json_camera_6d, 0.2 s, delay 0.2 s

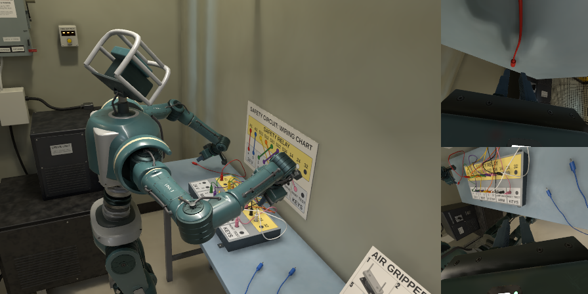R 124 168 1154, -23 56 80, 50 77 -39, 21. L -107 64 1938, -58 38 72, -66 30 -69, 21. Base. Camera 1774, 3 -91 -42
{"right": {"position": [0.124, 0.168, 1.154], "rotation": [0.834, -0.311, 0.456, 0.502, 0.770, -0.392], "gripper": 0.021}, "left": {"position": [-0.107, 0.064, 1.938], "rotation": [0.479, 0.874, -0.078, -0.659, 0.300, -0.689], "gripper": 0.021}, "base": [0.000, 0.000, 0.000]}

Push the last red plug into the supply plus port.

{"right": {"position": [0.124, 0.168, 1.154], "rotation": [0.834, -0.311, 0.456, 0.502, 0.770, -0.393], "gripper": 0.021}, "left": {"position": [-0.128, 0.073, 1.969], "rotation": [0.507, 0.861, -0.048, -0.609, 0.318, -0.727], "gripper": 0.021}, "base": [0.000, 0.000, 0.000]}
